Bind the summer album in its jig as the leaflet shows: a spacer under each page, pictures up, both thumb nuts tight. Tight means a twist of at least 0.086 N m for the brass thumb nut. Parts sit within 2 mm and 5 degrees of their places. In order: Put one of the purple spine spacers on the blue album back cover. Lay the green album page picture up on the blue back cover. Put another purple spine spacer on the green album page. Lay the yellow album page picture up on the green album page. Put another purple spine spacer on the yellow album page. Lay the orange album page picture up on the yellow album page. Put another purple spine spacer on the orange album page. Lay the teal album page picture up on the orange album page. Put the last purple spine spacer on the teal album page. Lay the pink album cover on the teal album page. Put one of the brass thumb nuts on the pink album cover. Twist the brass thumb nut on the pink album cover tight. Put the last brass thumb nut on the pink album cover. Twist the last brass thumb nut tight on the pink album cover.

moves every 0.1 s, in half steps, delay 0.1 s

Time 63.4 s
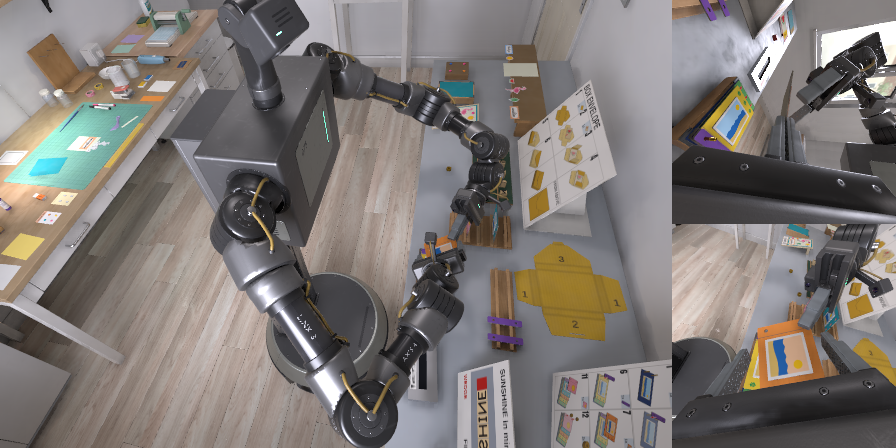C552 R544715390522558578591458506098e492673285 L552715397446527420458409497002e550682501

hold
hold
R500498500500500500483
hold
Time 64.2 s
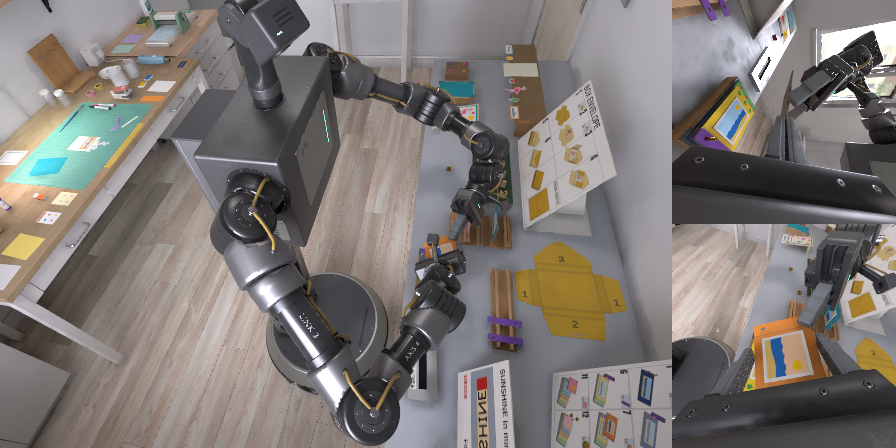C552 R545717390522558578591458506085e492674286 L552715397446527420458409498002e550682501

R500500500500500500495
hold
hold
L500500500500500500520
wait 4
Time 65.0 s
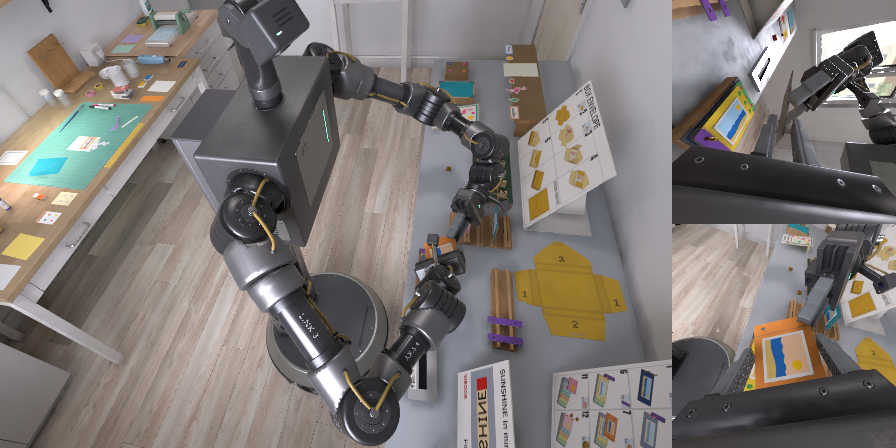C552 R545718390522558578591458506085e492674286 L552715397446527420458409497022e550682501

hold
L504496507
L512492519
L526490541500500496500
L539488563499502491500
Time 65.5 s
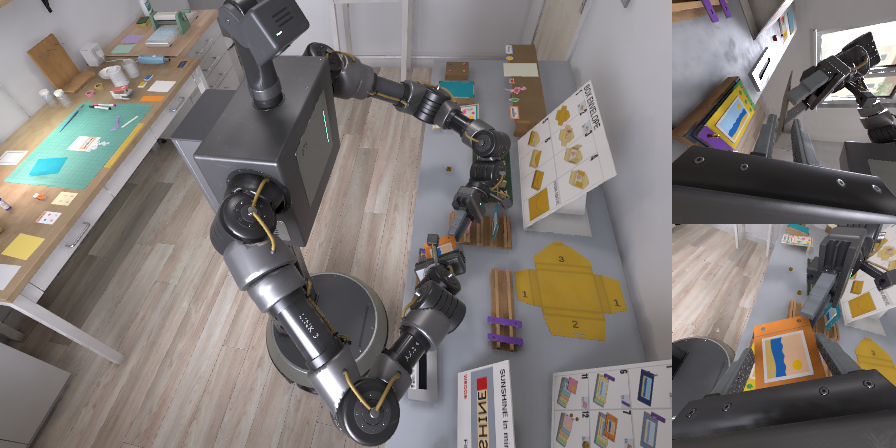C552 R545717390522558578591458506085e492674286 L554714400446527420458409497022e550681502

R498504501501502502500 L543494577498504478500
R497510499501506509500 L540506579496508460500
R496522500502510518500 L532518577495512447500
R494532499503516527500 L531520575495514439500
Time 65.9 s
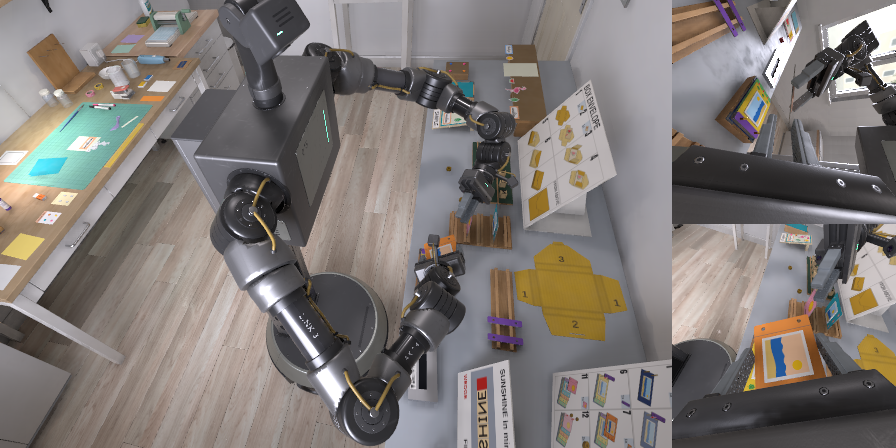C552 R545719390522559578592462503085e492674286 L562714415450536421440420501022e552673511

R493542500502520534500 L530522573496512441500
R493548500503524538500 L532522574496512441500
R492546503502522537500 L531520572496512441500
R493542500501520532500 L533518571496512441500
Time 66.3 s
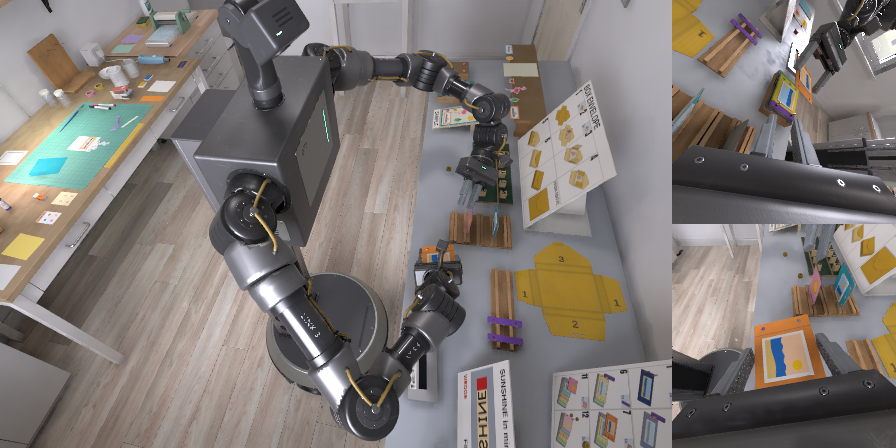C552 R544727390518562576598485489085e492678289 L568718430462553424413451510022e550666523

R496534500502514525500 L530520571495512444500
R496524500501508513500 L530518566496512448500
R497516499499504506500 L526516557497510454500
R499508498 L520510539498506466500
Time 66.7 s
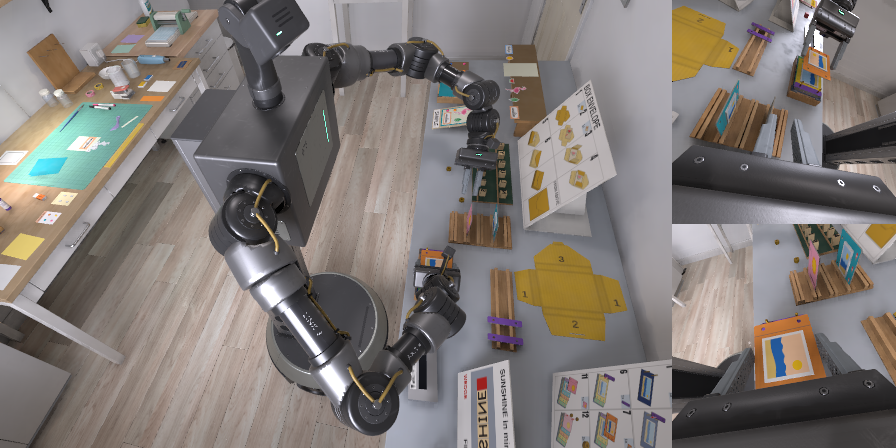C552 R543734390516564575598500480085e492681291 L575722444478563425402488518022e544661535

R500502500500500500500 L509506522498504482500
L504502510500502493500
hold
hold
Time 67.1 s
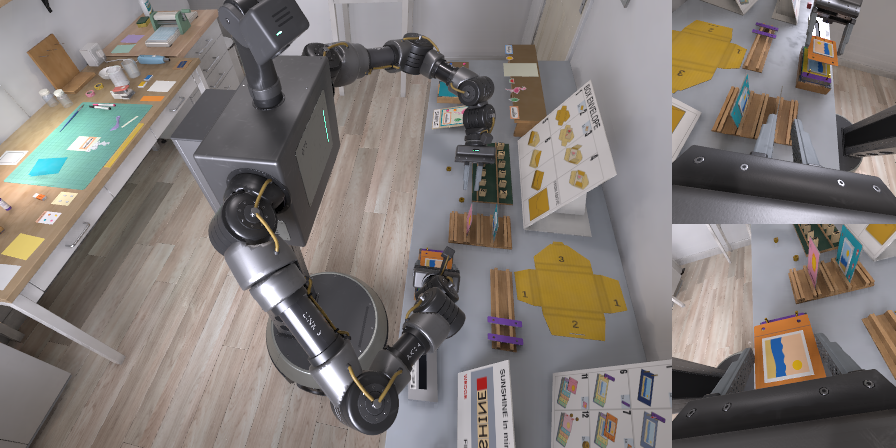C552 R543734390516564575598500480085e492681291 L576723448484564425402500521022e541660539

hold
R503500512
R506502525
R509506532
R509506532
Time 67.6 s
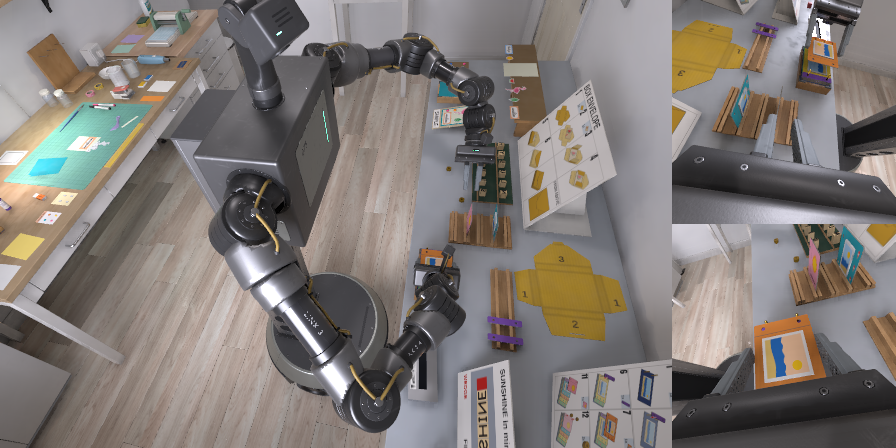C552 R543734393516564575598500480085e493682293 L576723448484564425402500521022e541660539

R506506525
R503504512
R499506503
R500508500
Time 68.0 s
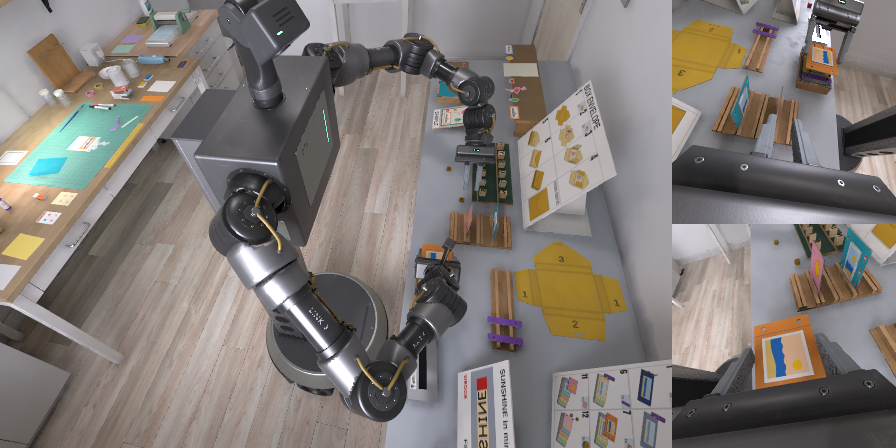C552 R545736398516564575598500480085e496684297 L576723448484564425402500521022e541660539

R500512500
R500512500
R500514500
R500518500
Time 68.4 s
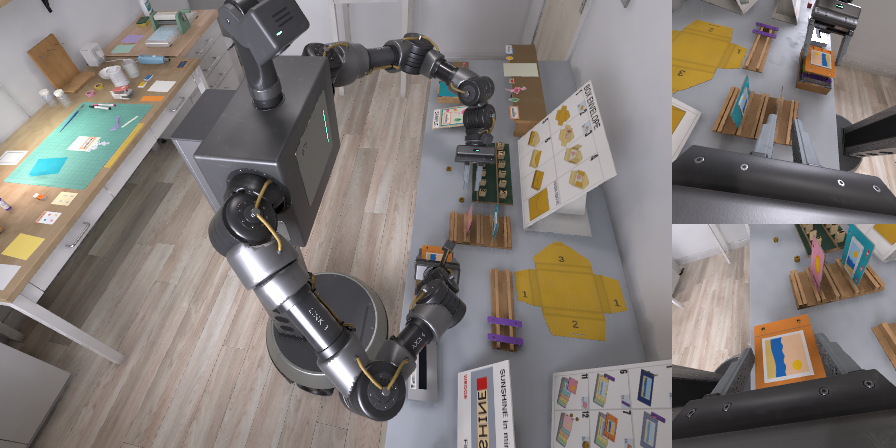C552 R545738398516564575598500480085e495685297 L576723448484564425402500521022e541660539

R500520500
R500518500
R500512500
R499504498500500500514
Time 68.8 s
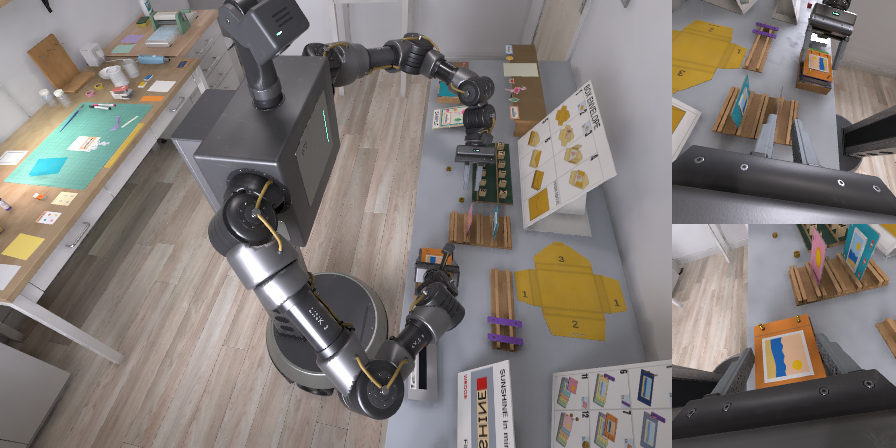C552 R545742398516564575598500480085e495686298 L576723448484564425402500521022e541660539

R499500498500500500513
hold
hold
hold
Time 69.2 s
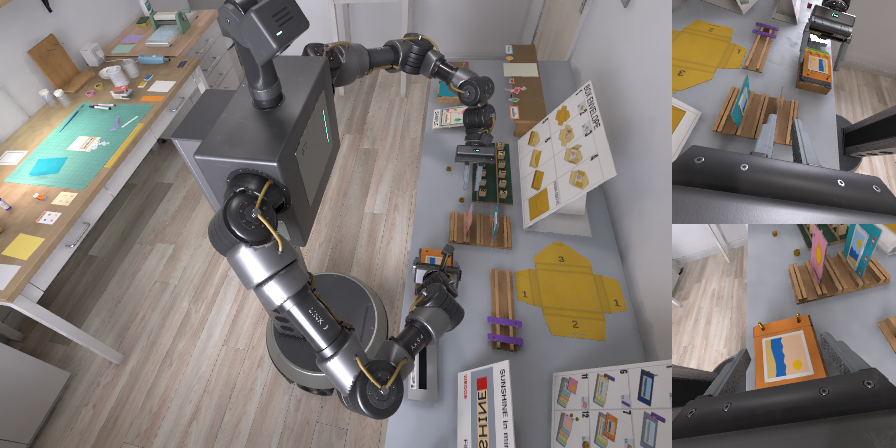C552 R545742398516564575598500480098e495687298 L576723448484564425402500521022e541660539

hold
R500486500
R502468499498500501500
R511448488497500502500
R523442473492500503500
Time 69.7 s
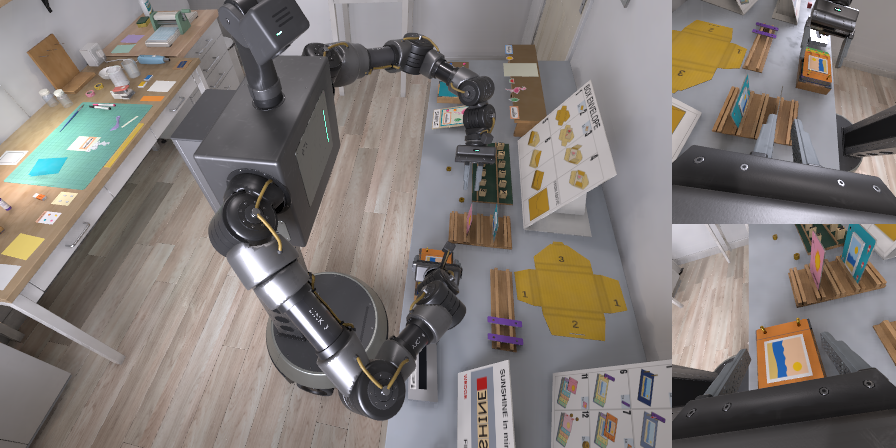C552 R545738397515565575598500480098e495685297 L576723448484564425402500521022e541660539

R544464449486500504500
R561494428482500504500
R569514419477500505500
R573516416477500505500
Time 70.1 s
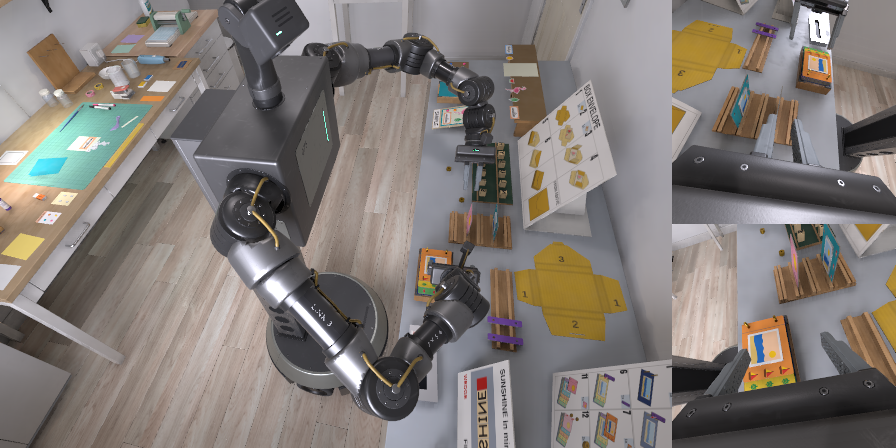C552 R555733386514572568598500480098e501676295 L576723448484564425402500521022e541660539

R573516416477500505500
R572516415477500505500
R573514416474500504500
R573516416474500504500
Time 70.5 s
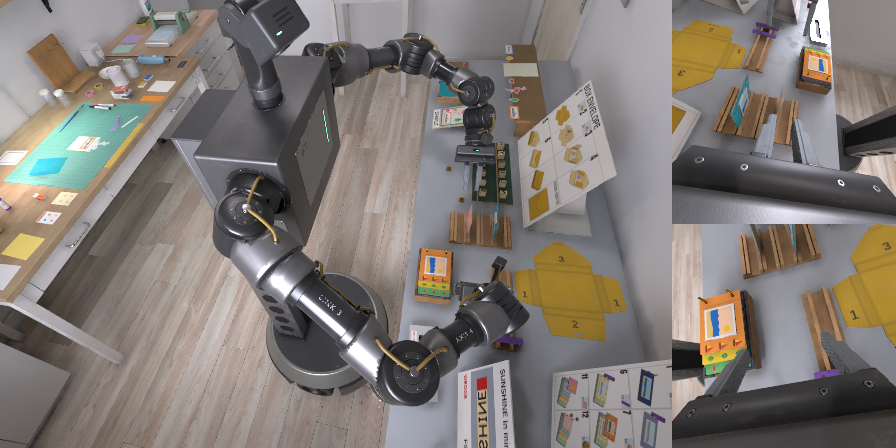C552 R569736369511582556598501480098e510667298 L576723448484564425402500521022e541660539

R567518422477500505500
R560520429479502504500
R538522452
R518526477493500500500
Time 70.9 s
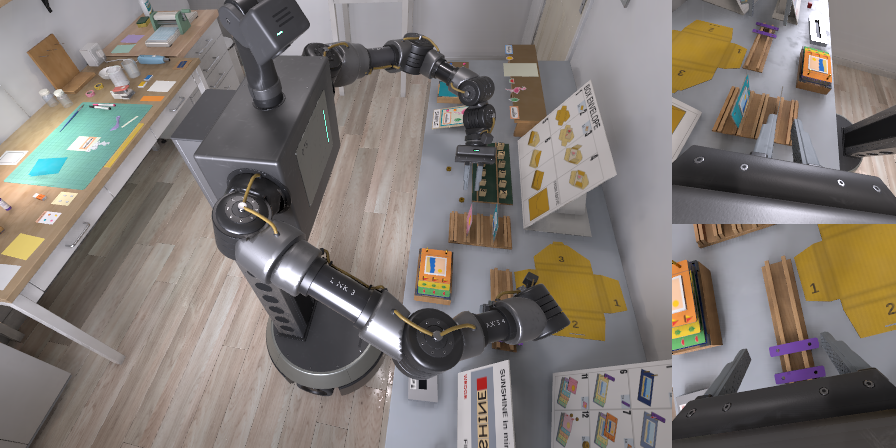C552 R583740354509590543598501479098e520659307 L576723448484564425402500521022e541660539

R505520492
hold
hold
hold
hold
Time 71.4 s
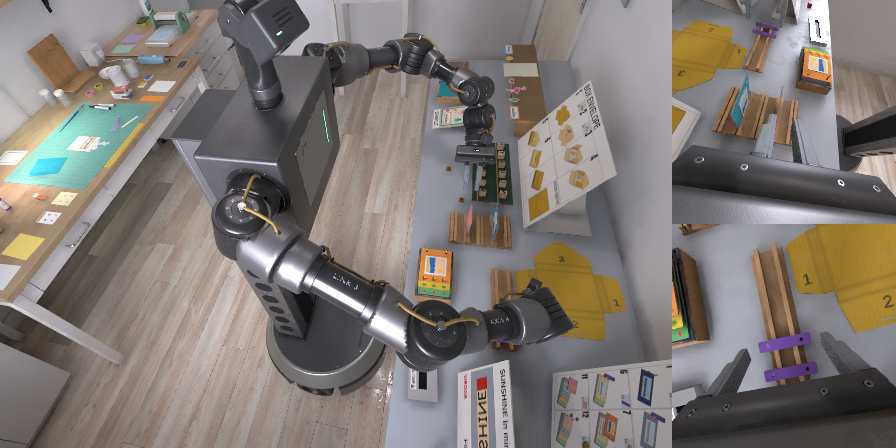C552 R584743353509591541598500480098e522659311 L576723448484564425402500521022e541660539

hold
R500508507 L514500496
R500518512 L531502490
R501528513 L557506481
R502532511 L574510475
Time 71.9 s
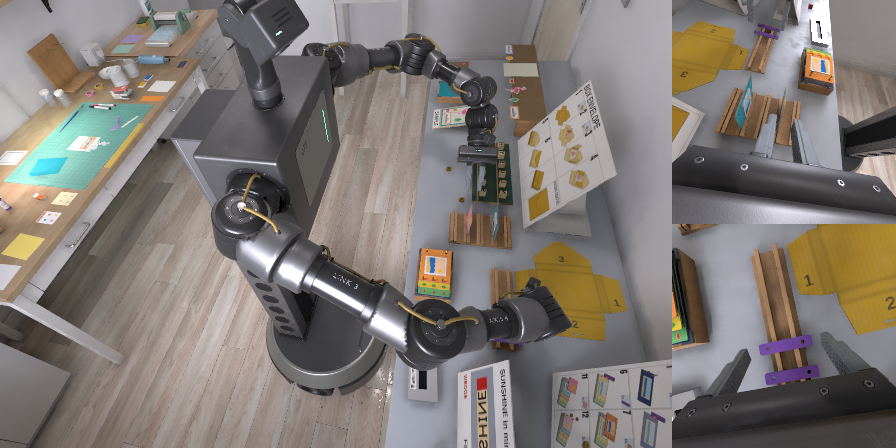C552 R584744354509591541598500480098e522660312 L579723447484564425402500521022e543660537

R501528509 L581516468499500498500
R500522504 L575524465
L546536471
L516542476
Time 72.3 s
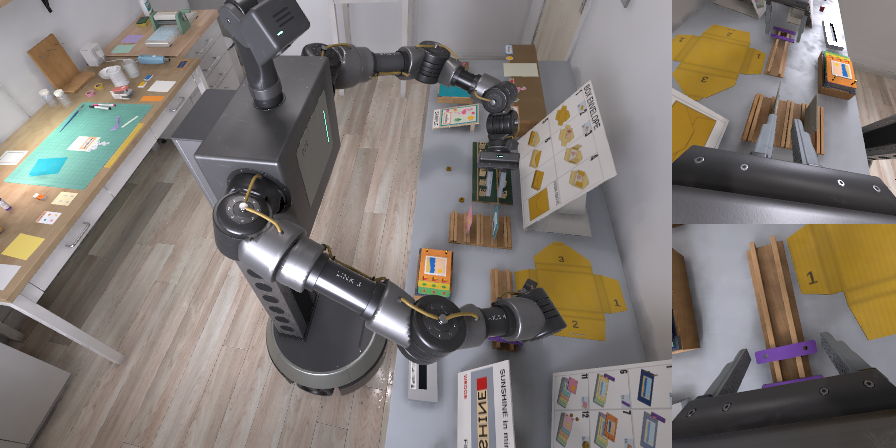C552 R584750356508591541598500480098e522663315 L594727441484564425402500521022e552660522

L497540481
L496526482
R500500500 L497512488
hold
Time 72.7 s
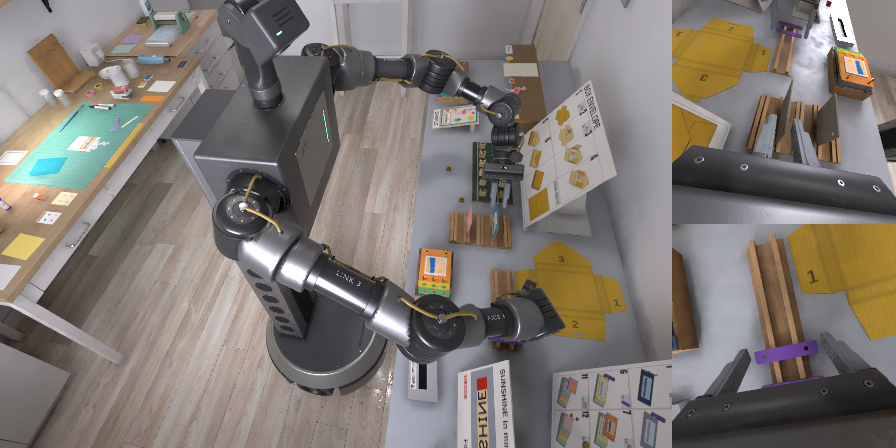C552 R584750356509591541598500480098e522663315 L596734437484564425402500521022e554663515

hold
hold
R500500500500500500483 L500500500500500500478
R500500500 L500500500
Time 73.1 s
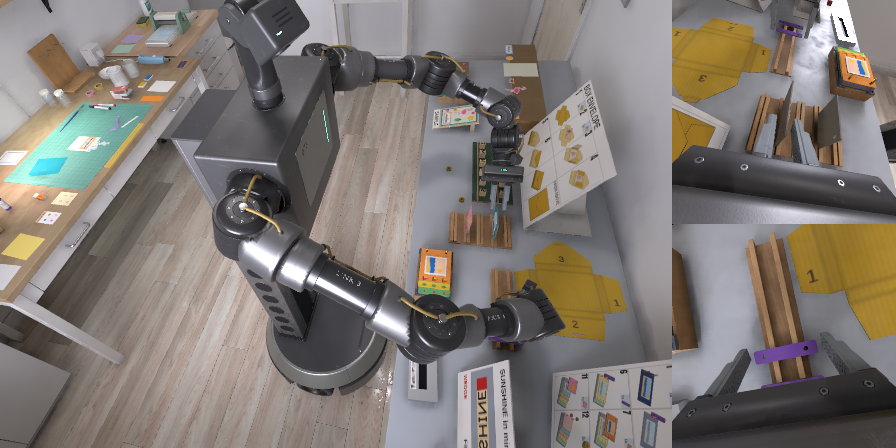C552 R584750356509591541598500480098e522663316 L596734436484564425402501521022e554664515

hold
hold
hold
hold
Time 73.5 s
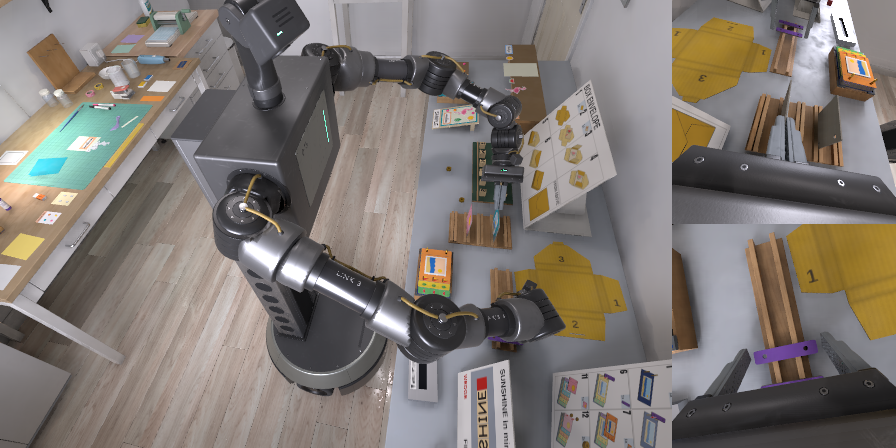C552 R584751356509591541598500479098e522663316 L596734436484564425402500521002e554664515

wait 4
R500500500500500500495
hold
hold
R500482500 L500484500
R498460501 L500464500
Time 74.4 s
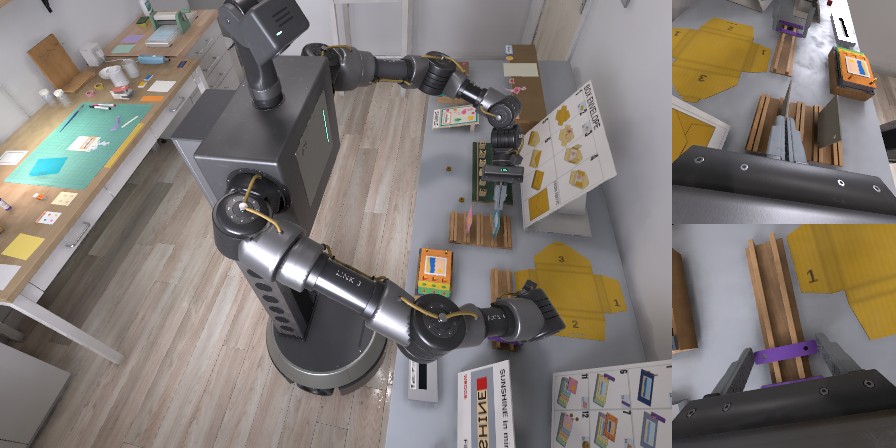C552 R584750356509591541598500479086e523663316 L596734436484564425402500521002e554664515

R497428502 L500436500
R489412512 L497414499500500500500
R467424537 L494398501500498504500
R443454567 L486400500499498510500
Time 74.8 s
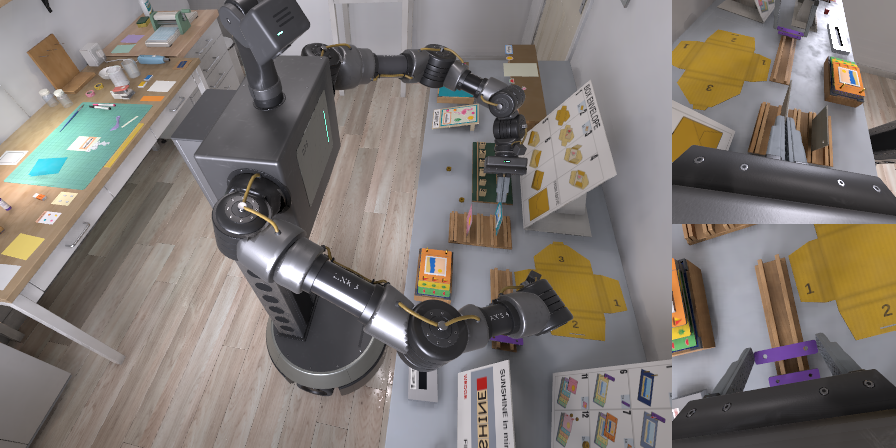C552 R584738356509591541598500479086e521657310 L596723436485564425402501521002e554659519

R427482584 L460430499501494528500
R423498588 L432470500504492547500
R423506591 L417502500505490561500
R423506591 L416512498503488562500
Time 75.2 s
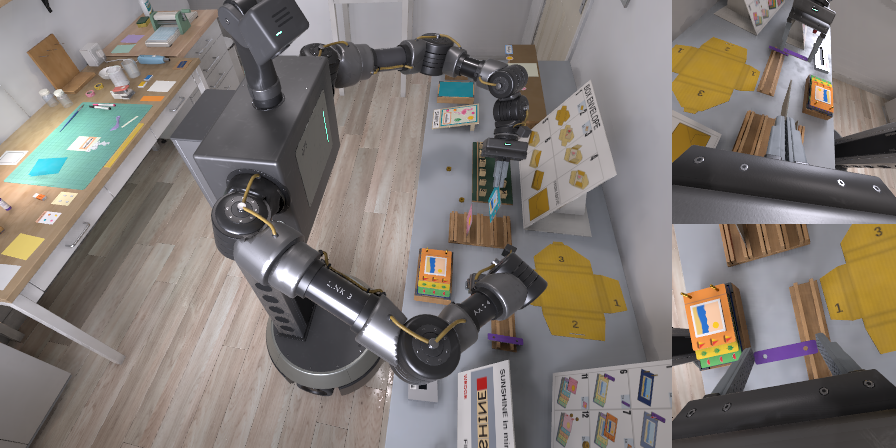C552 R570732371509591541598500479086e518659305 L588709436477562425403483516002e553654524

R421506592 L413518498505488561500
R422506589 L415514499505488561500
R429506582 L415514499505488561500
R440506571 L417514500505488561500
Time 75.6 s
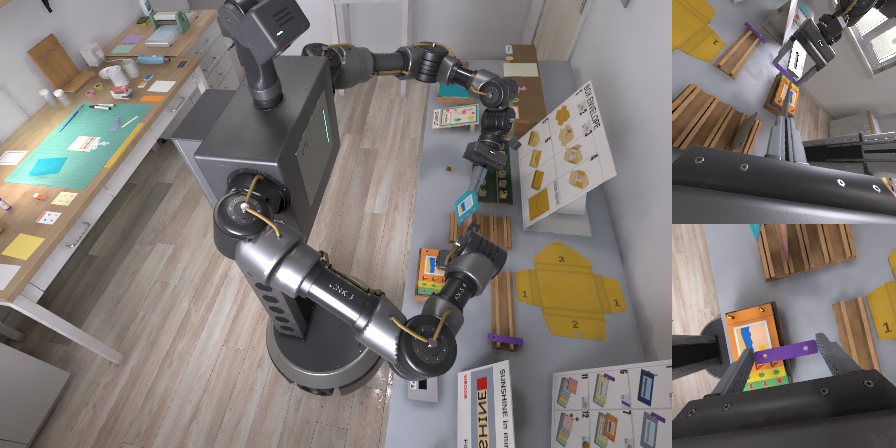C552 R554734390509591541598500479086e518665309 L571711436459550424418443507002e550661526

R460506553 L421512498504488559500
R479506534 L428510498502490553500
L445510499502492541500
R498502504 L464506499501494528500
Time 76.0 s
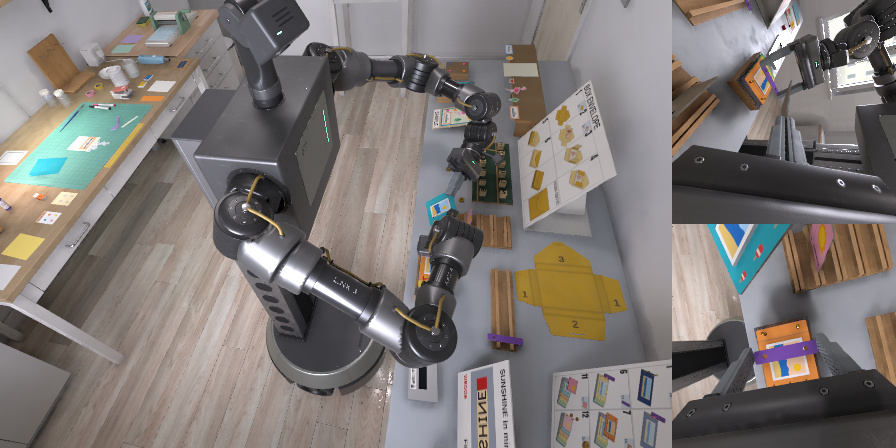C552 R546735401509591541598500479086e519669315 L555714435448533421447415499002e543671529

L483502499501498513500
hold
hold
L500500500
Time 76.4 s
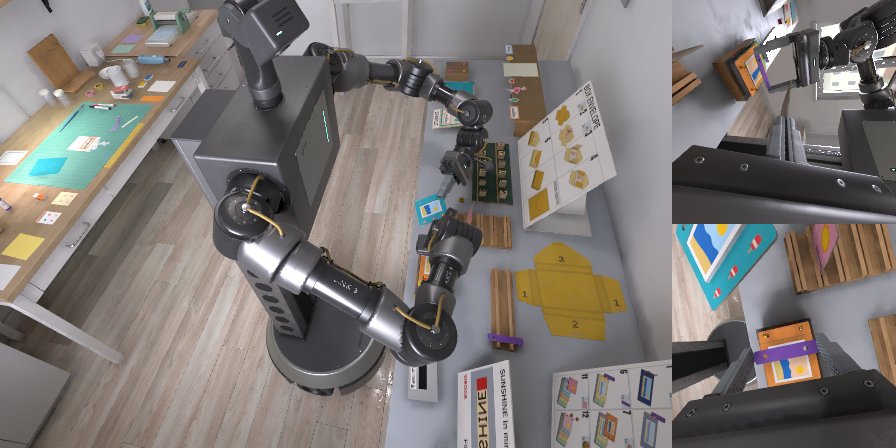C552 R545735401509591541598500479086e520669315 L551715435446527420458409497002e541675530

R500500500
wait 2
R503502512
R506504525
R507504533
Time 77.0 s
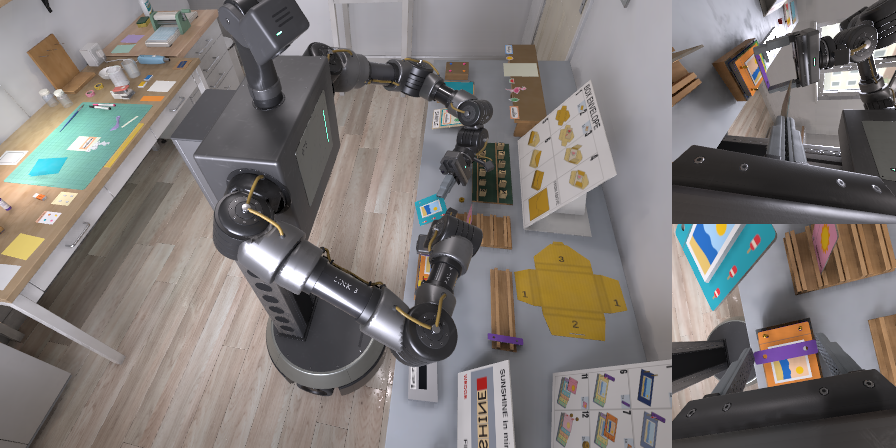C552 R546735402509591542598500479086e520669316 L551715435446527420458409497002e541675530

R507504533
R507504522
R503506512
R502506503
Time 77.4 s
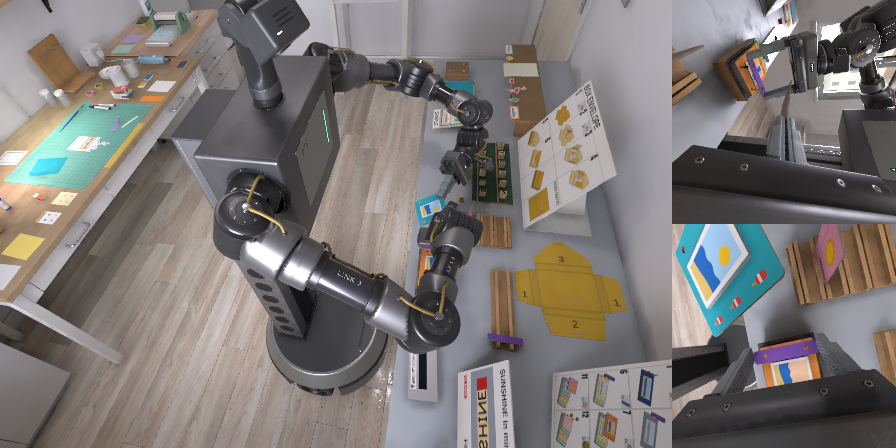C552 R547736408509591541598500480086e522670322 L551715435446527420458409498002e541675530

R500508500
R500510500
R498514501
R498520501
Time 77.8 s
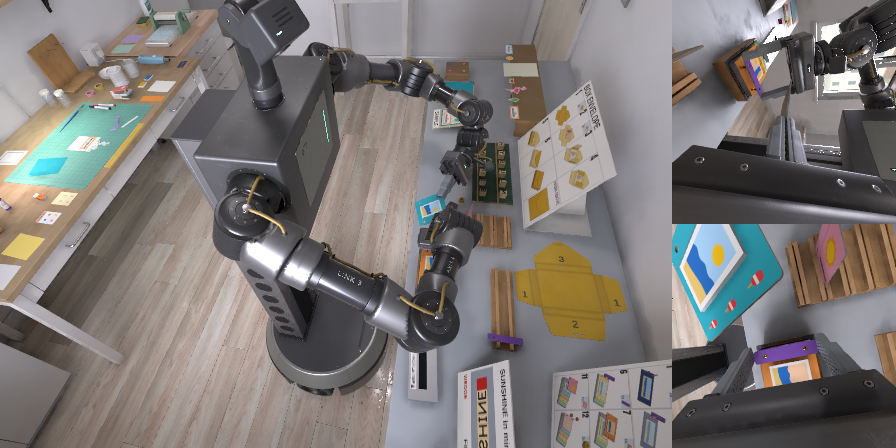C552 R547738409509591541598500479086e522671322 L551715435446527420458409497002e541675530

R499522498
R499516498
R499506498500500500514
R500502500500500500513
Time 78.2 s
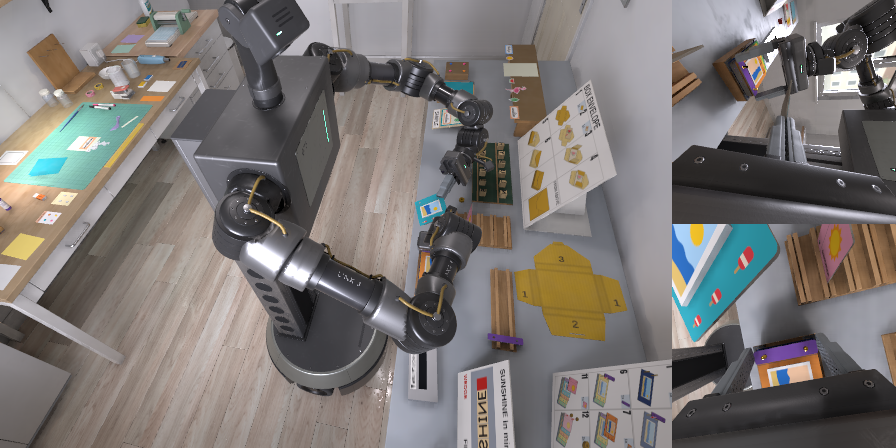C552 R547742409509591541598500479086e521673322 L551715435446527420458409497002e541675530

R500500500
hold
hold
hold
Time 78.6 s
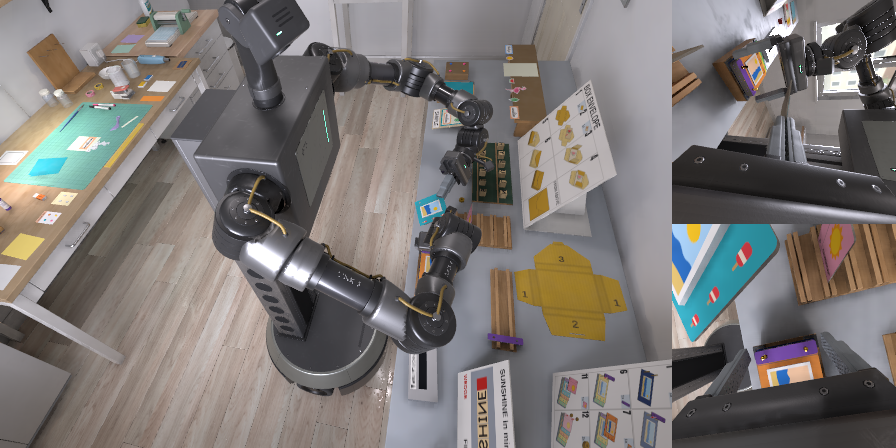C552 R547742409509591541598500479099e521673322 L551715435446527420458409497002e541675530

R500484500
R499464498500498500500
R498438489505494492500
R497424476512488485500
R493426459520482476500
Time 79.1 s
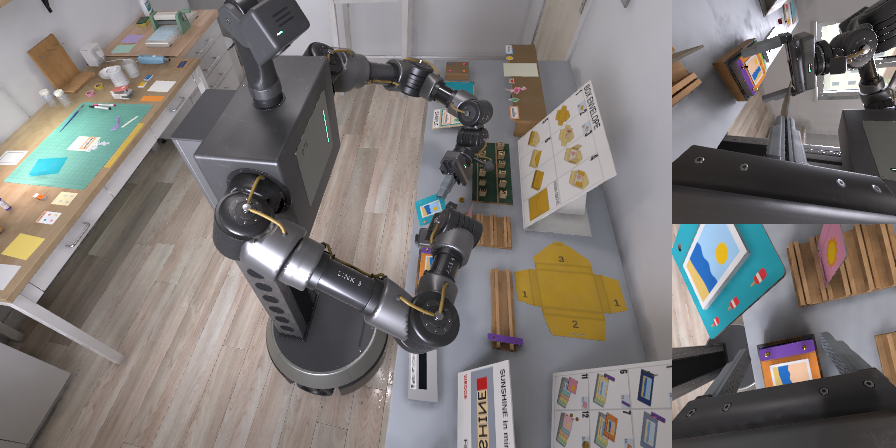C552 R547735408510590543598499481099e522670320 L551715435446527420458409498002e541675530

R492432446527476469500 L499500494
R488436439531472464500 L500500481
R488436439533472463500 L500500467
R487440442531472464500 L502498440
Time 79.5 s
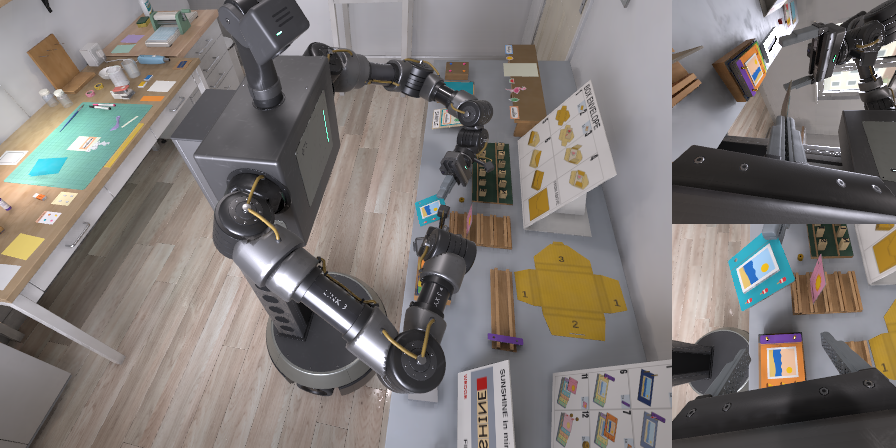C552 R545721398519579559598481495099e510668300 L551715434446527420458409497002e541675529

R490448447529474467500 L504498417
R493470462521482477500 L504498398
R497492476513490487500 L507502394500498500500
R499504491 L506502397
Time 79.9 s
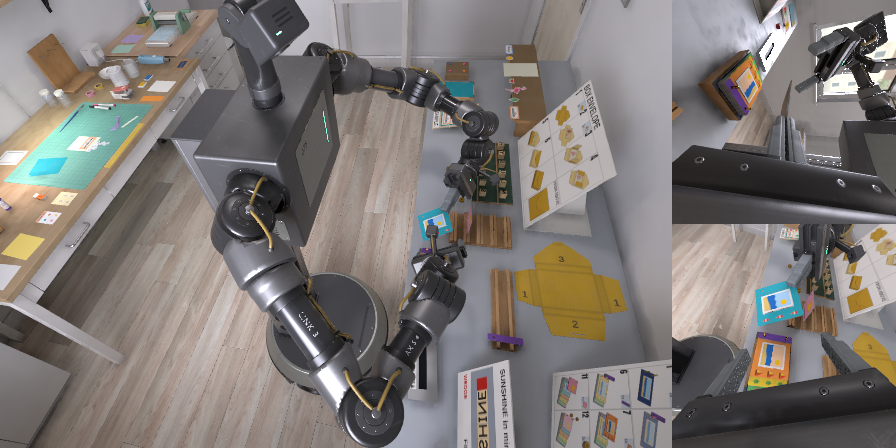C552 R543711388523562576592460505099e493669284 L551715419446527420458409498002e545678519

R501504497503498498500 L506500409
L503500430
L501500452
L500500477
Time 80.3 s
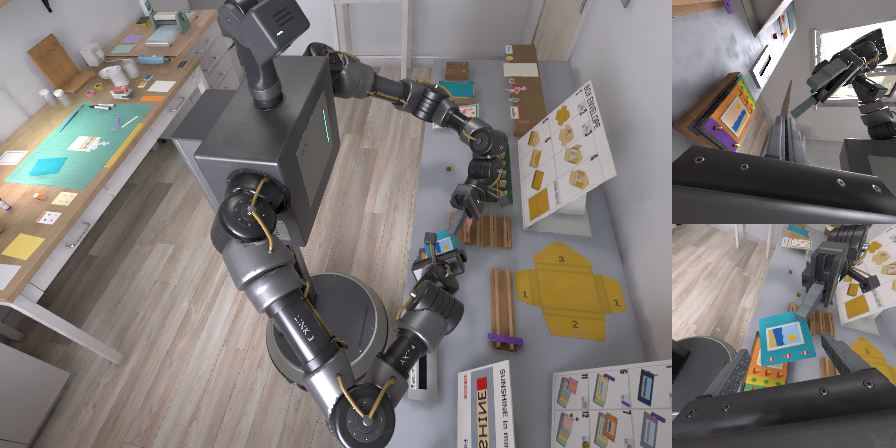C552 R543712387522558578590458506099e490670283 L553715400446527420458409498002e549681503

hold
hold
hold
hold
